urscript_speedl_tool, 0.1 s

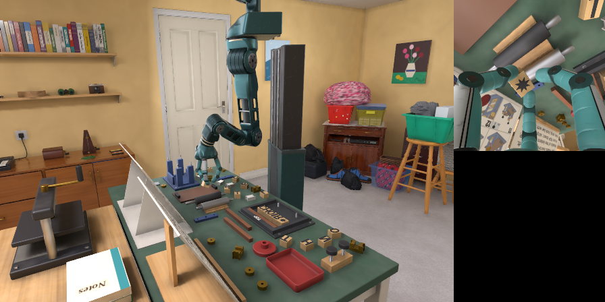R -87 419 1094, 7 98 -19, 78 -17 -60, 32, tips 0 -26 152, 16 9 150, -24 14 152. Base. Camera 526, -1 26 97, 100 3 0

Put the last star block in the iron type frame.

speedl(in_tool([0.026, 0.139, 0.054, 0.10, 0.52, -1.07]), a=5)
rq_move(223)
set_thumb([0.000, 0.000, 0.000])
set_index([0.000, 0.000, 0.000])
set_middle([-0.010, 0.010, 0.011])
set_base([0.000, 0.000, 0.00])
